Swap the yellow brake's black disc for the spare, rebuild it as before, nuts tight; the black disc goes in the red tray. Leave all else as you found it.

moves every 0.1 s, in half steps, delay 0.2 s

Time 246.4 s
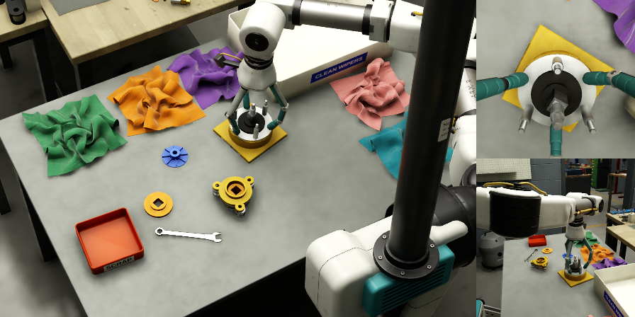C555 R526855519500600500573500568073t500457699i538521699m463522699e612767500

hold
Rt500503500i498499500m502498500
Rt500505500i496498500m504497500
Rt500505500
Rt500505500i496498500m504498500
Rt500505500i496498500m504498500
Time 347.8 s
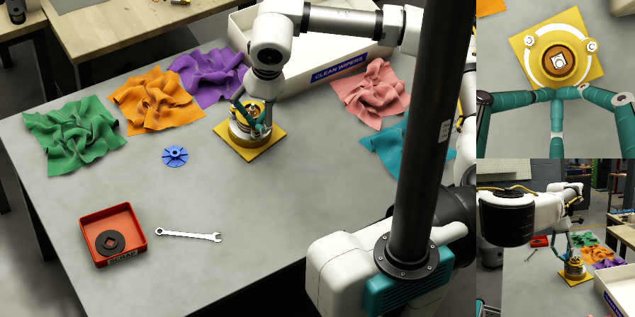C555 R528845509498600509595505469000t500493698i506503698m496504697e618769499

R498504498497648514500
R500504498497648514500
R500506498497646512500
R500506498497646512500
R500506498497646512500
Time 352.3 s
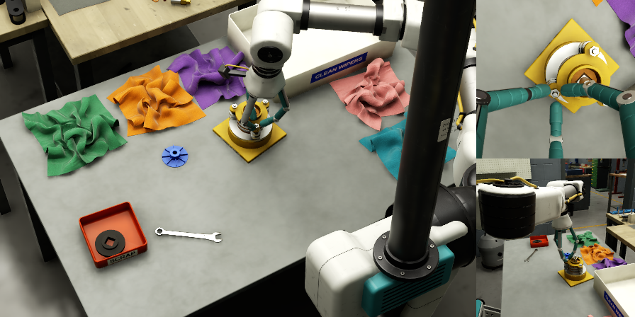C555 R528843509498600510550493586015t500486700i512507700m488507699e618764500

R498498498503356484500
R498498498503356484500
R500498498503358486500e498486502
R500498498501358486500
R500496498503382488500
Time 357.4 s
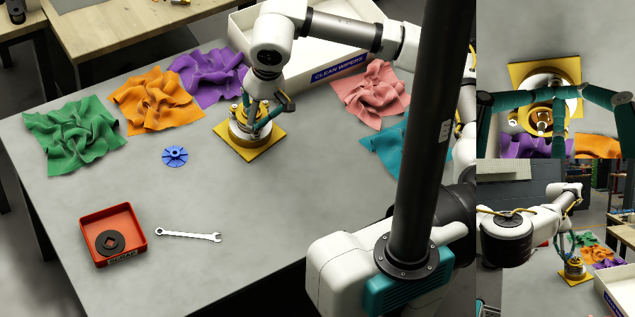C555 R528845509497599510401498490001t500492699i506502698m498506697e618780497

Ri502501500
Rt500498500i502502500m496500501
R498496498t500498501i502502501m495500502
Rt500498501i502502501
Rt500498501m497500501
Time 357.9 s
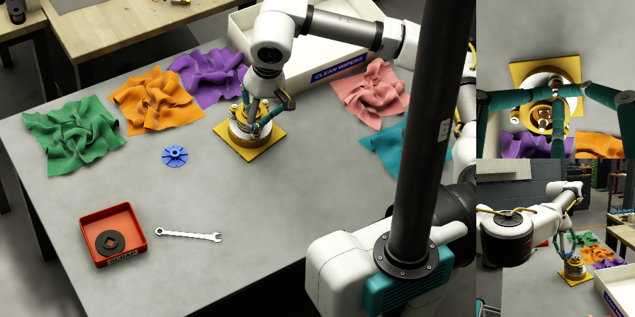C555 R528844509497599510400498491008t500489698i510504699m494507698e618779497

R498498498501476496500t500499500i501501500
R500498498502432492500
R500498498503392488500i500501500m499500500
R500498498503368488500
R500498498503360486500
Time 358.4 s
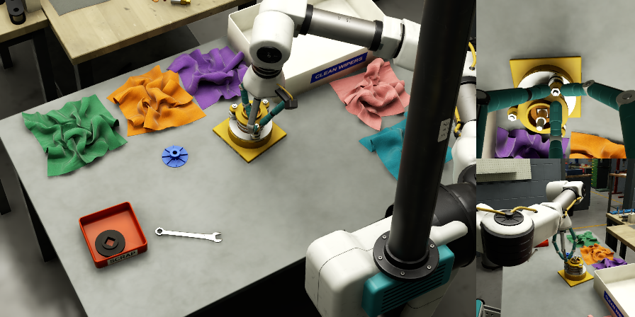C555 R528844509498600510403500478014t500487699i512506699m489507699e618779498

R498498498503358486500
R498496498503356486500
R499498496503356486500
R498498498503356486500e501478504
R498498498503356486500
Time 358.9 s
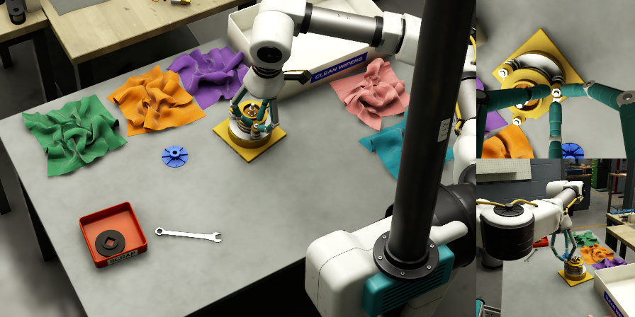C555 R528844509498600510464508407014t500486699i512507700m488507699e618775498

R498498498503356486500
R500498498503358486500
R500498498503358486500
R500496498503356486500
R498496498503356486500
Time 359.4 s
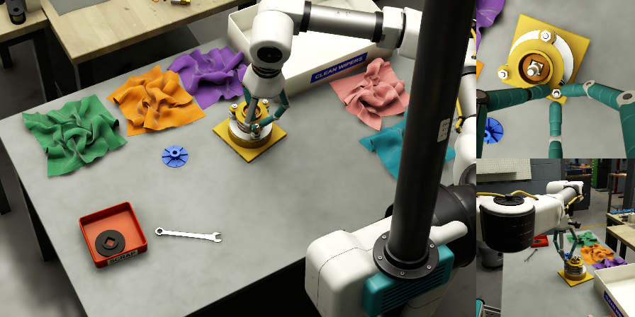C555 R528844509498600509562509422014t500486699i512507700m488507699e618771499

R498498498503356486500
R498498498503356486500
R500498498503356486500e502482502
R500498498503356486500
R500498498503356486500
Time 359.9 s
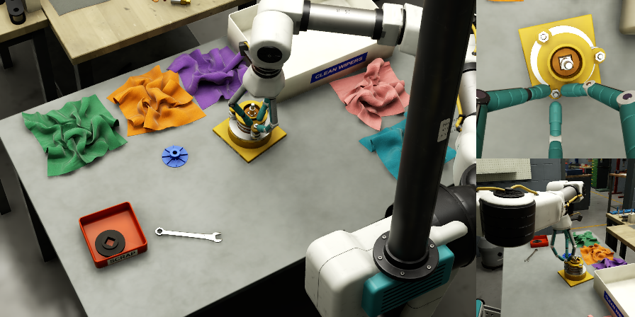C555 R528844509498600510599501512014t500486699i512507700m488507699e618768500

R498498498503356486500
R498498498503356486500
R499498496503358486500
R498496498503358486500
R500496498503356486500
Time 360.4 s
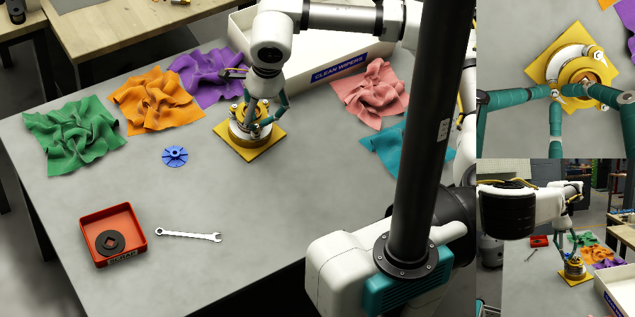C555 R528844509498599510540492591014t500486699i512507700m488507699e618764500

R500498498503356486500
R500498498503356486500
R498498498503356486500e500486500
R498498498503380488500
R498498498502424492500
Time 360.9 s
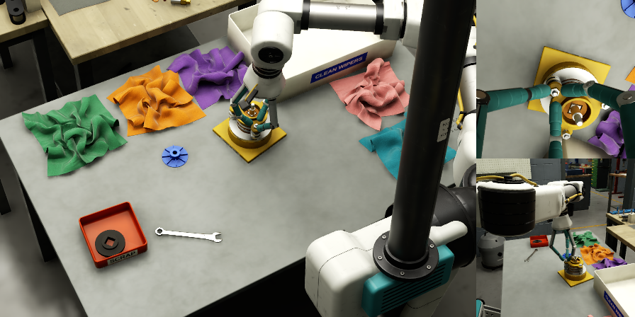C555 R528844509497599510443491581014t500486699i512507700m488507699e618763500

hold
hold
hold
hold
R500506498500494498500
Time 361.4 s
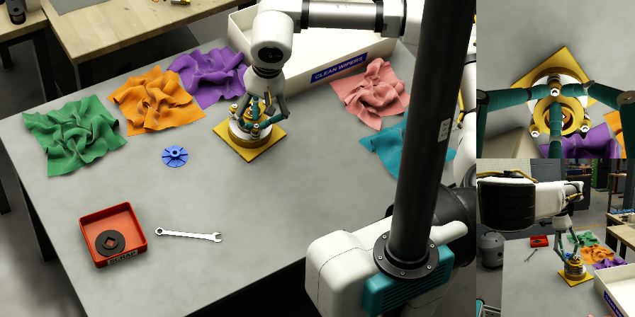C555 R528844509497600509409494540014t500486699i512507700m488507699e618761500

R500514498500490498500t500502500i498499500m502499500
R501514496500490498500t500505500i496497500m504498500
R500508498i496497500m504498500
Rt500501500i496497500m503498501
R500502498500508500500t500503499i496498498m503498499
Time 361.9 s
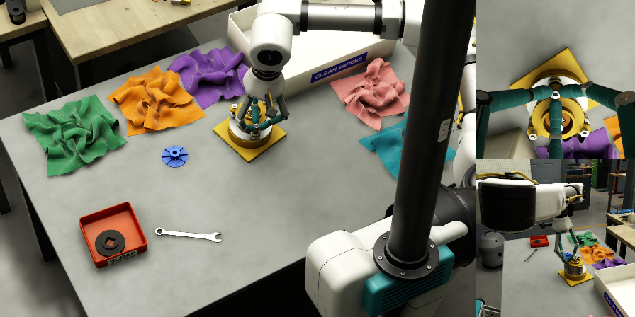C555 R528846509498600509407495536008t500490700i509505700m492505699e617761500

R500502498499546504500t500507497i491495496m508496496
R500502498498590508500
R500502498497624512500
R500504498497640514500
R500504498497646514500t500505499i493497498m506494498
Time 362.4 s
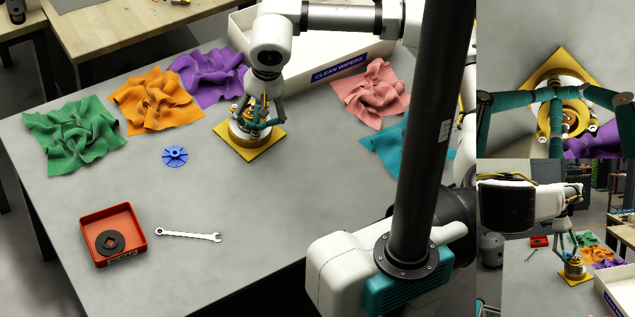C555 R528845509498600510421493561001t500492698i506503698m495504698e617762500

R500504498497646514500
R500504498497646514500e500514500
R498504498497646514500t500505498i492499497m504493497
R498504498497648514500
R498504498497648514500
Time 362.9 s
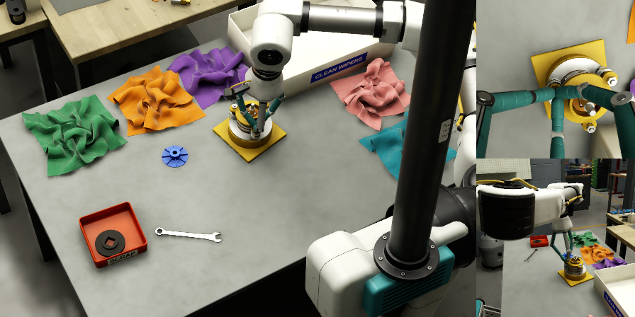C555 R528845509498600509511491599001t500493698i506502698m496505698e618765500

R498504498497648514500i493497497m505494498
R500502498497646514500
R500502498497646514500
R498502498497646514500
R498502498497648514500e501514496
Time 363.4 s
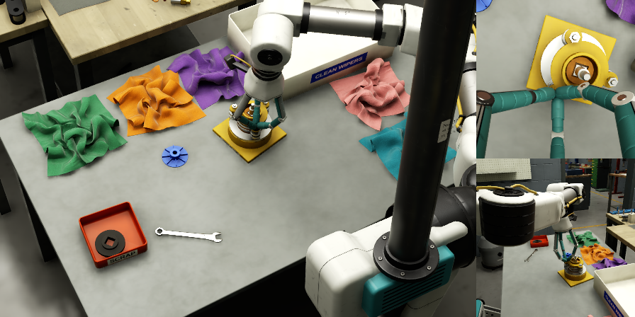C555 R528846509498600509591498540001t500493698i506502698m496505697e618768500

R498504500497648512500
R500504500497648512500
R500504500497648512500
R500504500499648514500
R500504498499646514500
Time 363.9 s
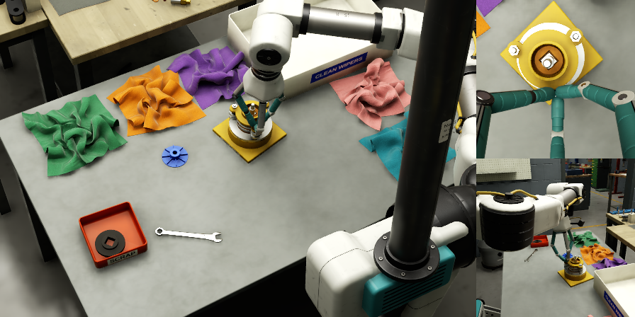C555 R528846509498600509581507442001t500493698i507502698m497505697e618771499

R502504498499646514500
R502504498497648514500
R502504498497648514500e501520496
R502504498497648512500
R502504498497646512500
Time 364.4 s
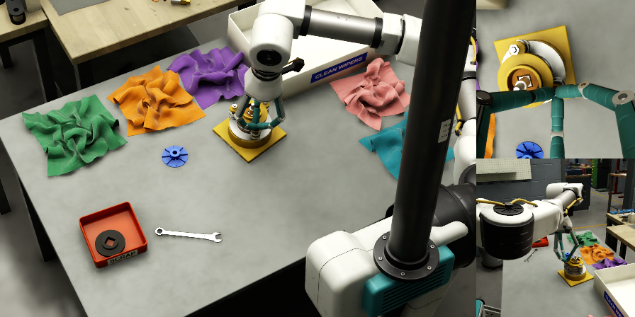C555 R527846509498600509490509401001t500492698i507502698m497505697e618775498

R502504498497646514500
R502504498497648514500
R501504496497640514500
R500504498498602510500t500506498i492499498m504492498
R500502498t500505499i494500499m502493499
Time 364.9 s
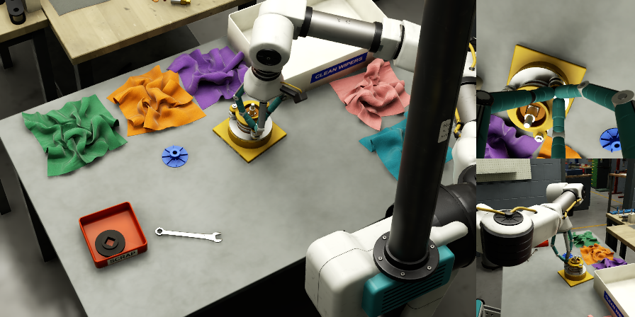C555 R528846509498600509409502458002t500492698i507501697m497507697e618779497

R500500498500524502500t500502500i498501500m501497500
R500496500t500499500i501501500m499500500
R500490498t500498500i502501500
R500484498t500498500i502502500m498500500
Rm498500500
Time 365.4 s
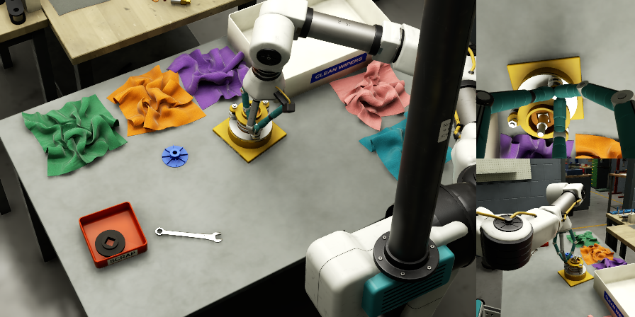C555 R528846509498600509400499491004t500491698i508501698m497508698e618782497

Rt500499500i501502500m497500500
Rt500498500i502503501m495500501
Rt500497500i502503501m495499501
Rt500498501i502503501m496500501
Rt500499501i501502501m497500501
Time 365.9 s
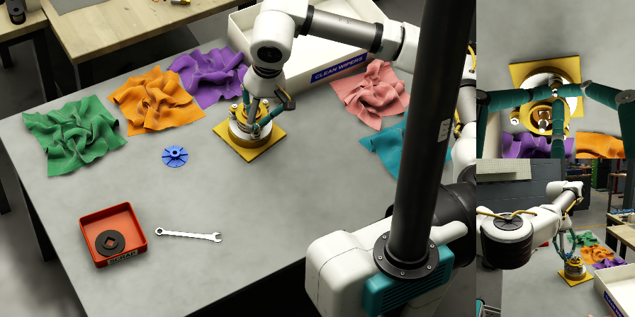C555 R528844509498600509400498491010t500488699i510504698m492507698e618781497

R498496498
R498492498
R498488498
R498486498
R500484498
R500482498
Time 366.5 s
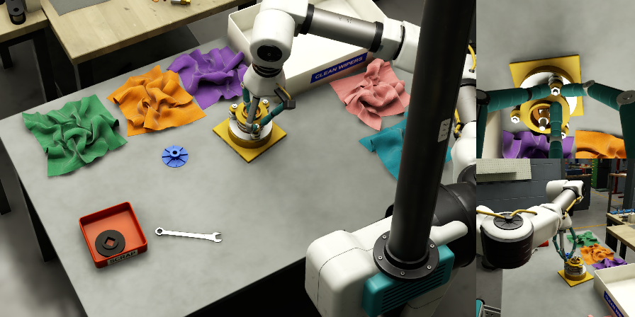C555 R528843509498600509400498491014t500487700i512506699m488507699e618781497

R500482498
R498482498
R498482498501476496500
R498484498500434492500
R496486499499396487500
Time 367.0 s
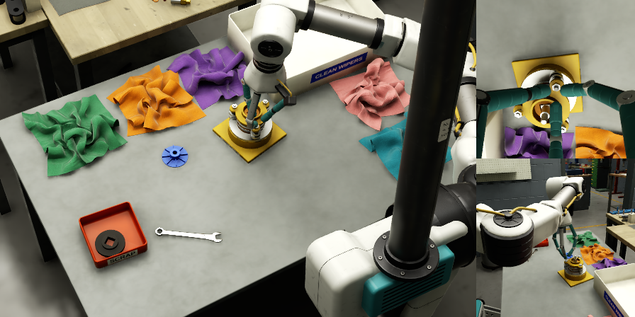C555 R528840509498600509400499491014t500487700i512506699m488507699e618779497

R496488501499374487500e494472507
R493488503499366487500
R493488505499364487500
R492490507497362487500
R490492508497362487500
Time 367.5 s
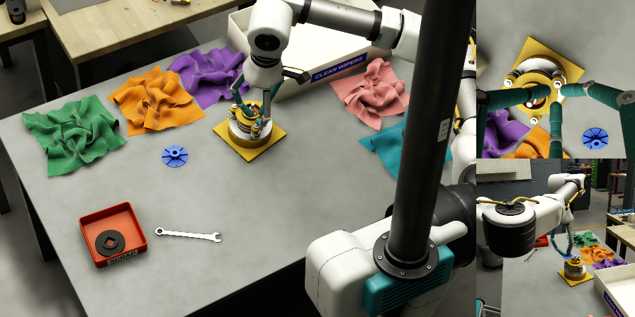C555 R527837509499600508434505425014t500487700i512506699m488507699e616775499

R490494510496362489500
R488494510496362489500
R487496512494362490500
R485496513494362490500
R483496515494362490500
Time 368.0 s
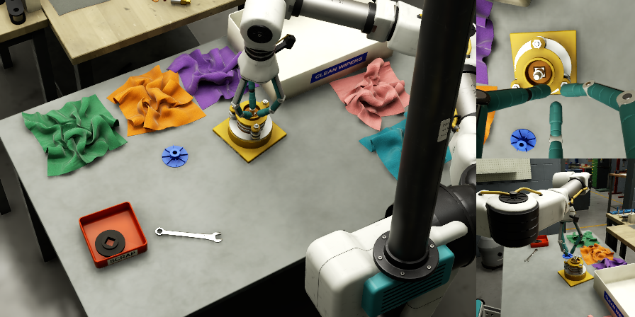C555 R526836512502600505527505404014t500487700i512506699m488507699e613770499

R483496515493362492500
R482496517493362492500
R482498519491362494500
R480498518491362494500
R482498517491362494500
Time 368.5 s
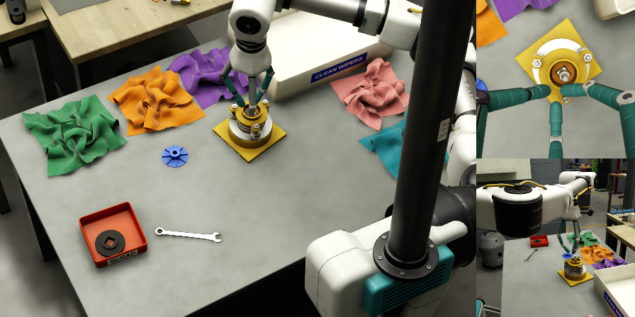C555 R522836515504600503595497469014t500487700i512506699m488507699e608767500

R483498515491360496500
R484498515491362496500
R485500513488362497500
R487500512488362497500
R488502510488362497500
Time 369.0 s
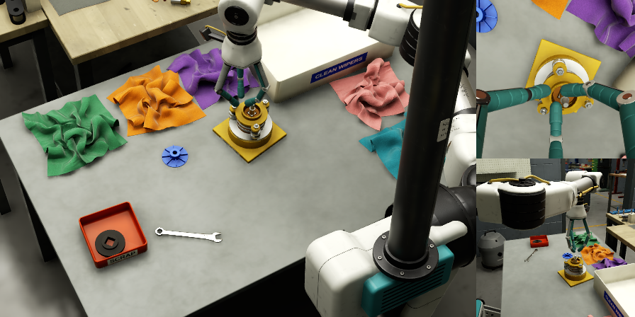C555 R519836519506600501578495563014t500487700i512506699m488507699e602765500

R490502510488362497500
R490504508488362499500
R490506506486362499500
R493508505486362499500
R493508505485362501500
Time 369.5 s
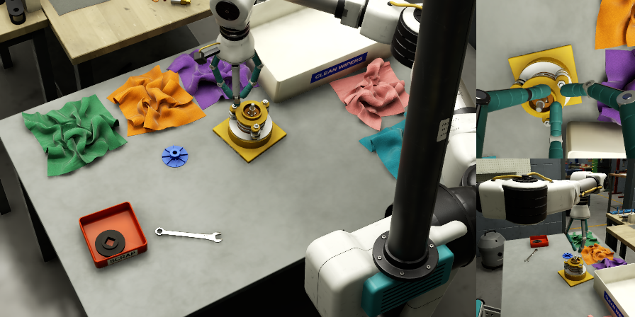C555 R517837521508600499491502600014t500487700i512506699m488507699e598764500

R495510503487384501500
R496510501492426500500
R498512500
R498514500
R500514500
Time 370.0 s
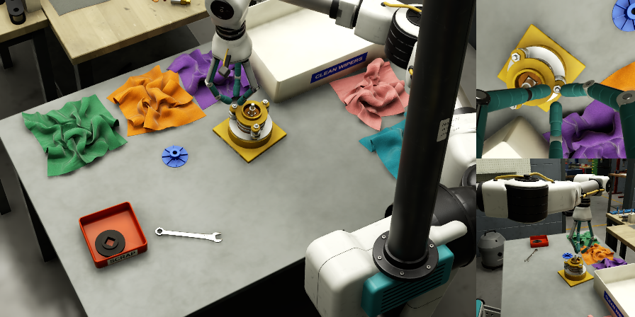C555 R516840522509600497423509563014t500487700i512506699m488507699e595764499

R500512498
R498510498
R498508498
R498506498
hold
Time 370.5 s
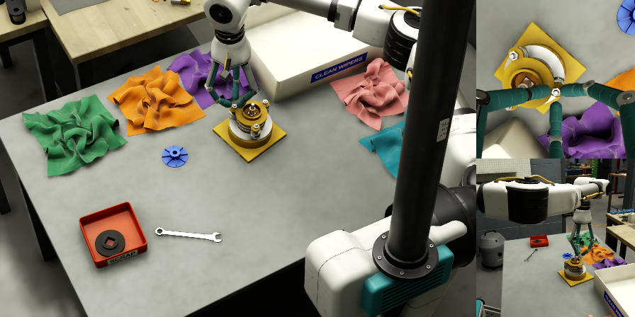C555 R516843522510599497421510561014t500487700i512506699m488507699e594766499

hold
hold
R501506496
R501514496502498500500t500503500i498499500m502498500
R500516498t500505500i496498500m504497500
Rt500505500i496498500
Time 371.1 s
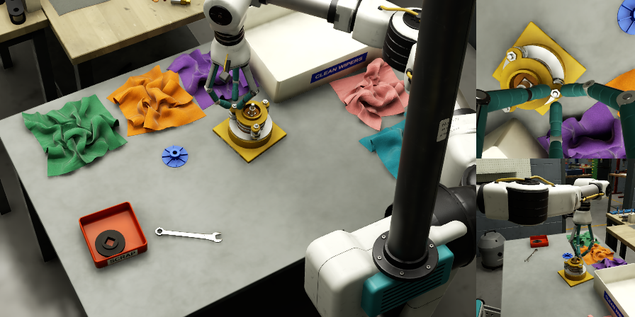C555 R515844522510599497421509561014t500487700i512506699m488507699e594766499

Rt500500499i496498500m501500500
R500502498500508500500t500504498i497498498m504498498
R500502498504546499500t500508497i492495496m509495496
R500500498509590498500
R498500498511624496500i491496497m507494497
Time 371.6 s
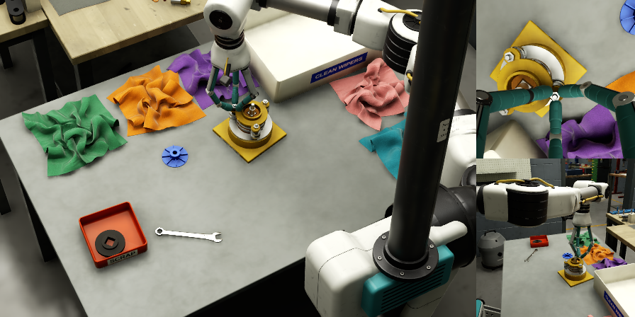C555 R516846522509600498421509561008t500489699i509505700m491505699e594767499

R498500498513640497500i490497497
R498500498515644497500
R500500498515644495500i488502497
R502498500515646495500i487505497
R502498500513646495500t500504499m509493496
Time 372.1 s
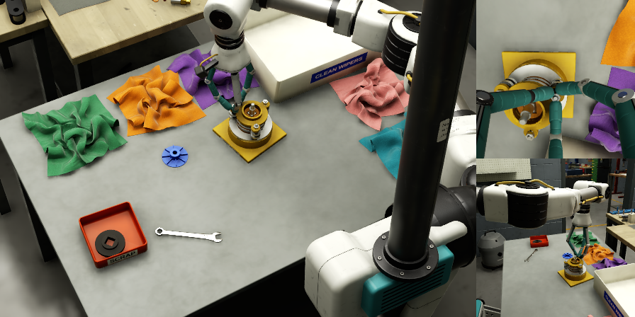C555 R515846522509600497489504599008t500491699i511500699m490506699e594768499

R503498503515646495500
R502498500515646495500i491506498m507489496
R502498498515646495500
R502500498513646497500
R503500497513646497500
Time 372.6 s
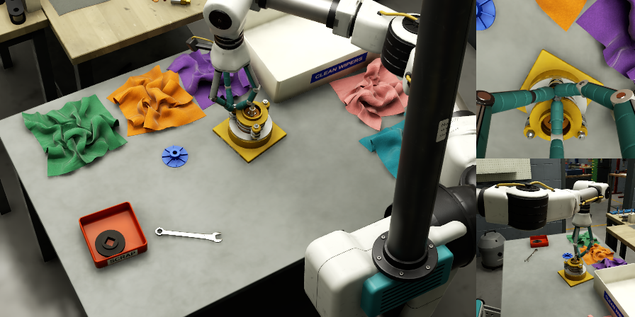C555 R515846522509600497579494560005t500492699i508500698m491506699e594769498

R503498497513646495500i490503498m510495497
R503498495513644495500
R501498494513644495500m511497497
R501500494513644495500
R499500494513646495500
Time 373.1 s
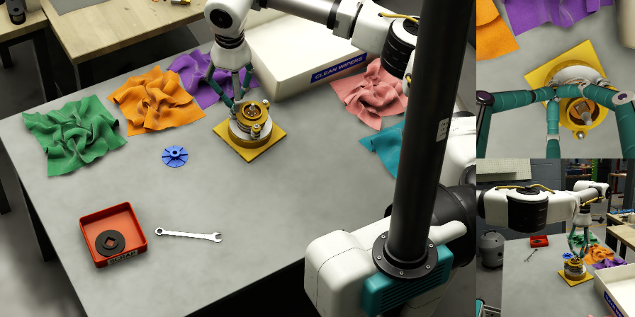C555 R515846523509600497592491462006t500492699i508502699m489503699e594771498

R499500494513646495500
R499500494513646495500
R497500493513644495500
R497500493513644495500
R497502493515644497500
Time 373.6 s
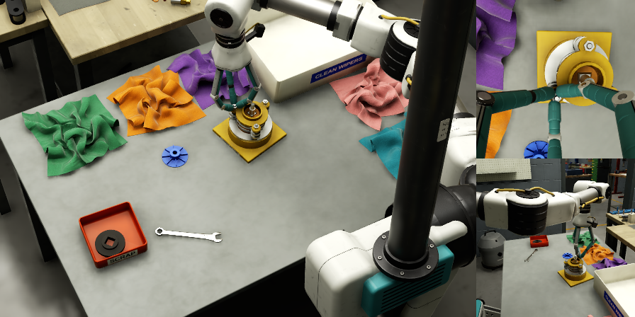C555 R516846523509600497513496401006t500492699i508502699m490504699e594772498

R497502495515646497500
R497502495515646497500
R497502497513646497500
R495502497513644497500
R497502497513638497500
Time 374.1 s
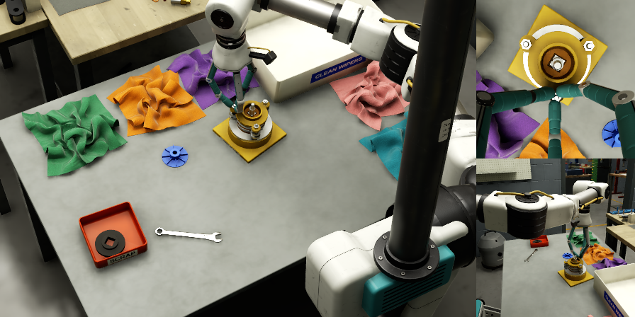C555 R516846522509600498421506438006t500492699i509503699m490504699e595774498

R497502497509600496500
R498500498t500503499i493498498m507497497
R498498498t500502499i499498499m502499499
R498494498t500500499i502498500m499500500
R498488498t500499500i502499500m499501500
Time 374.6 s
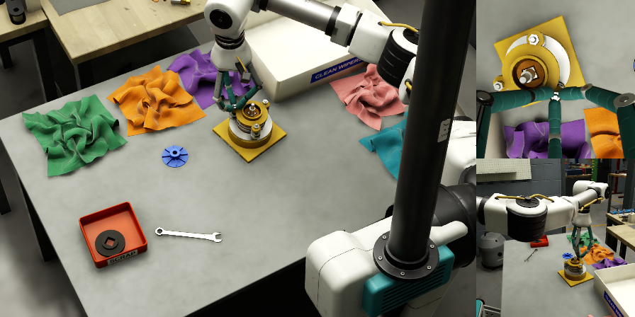C555 R516846522509600497402510517006t500491699i507507699m491504699e594776497

R498482498t500499500i502500500m498501500
Rt500498500i502501500m498501500
R500488498t500498500i502501500m499501500
Rt500498500m500501500
Rm500501500
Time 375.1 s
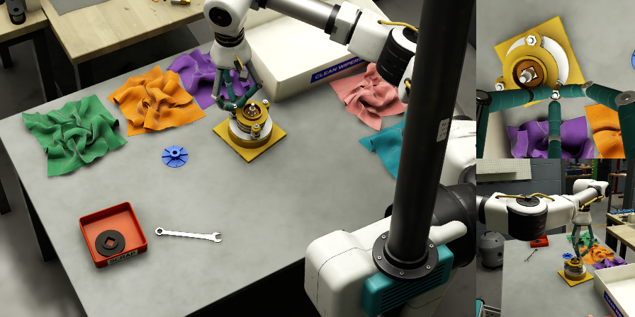C555 R516844522510600497402510519011t500489699i510506699m488505699e594776497

hold
hold
R498498498498454502500i501501500
R498498498491408502500
R498498498489374504500
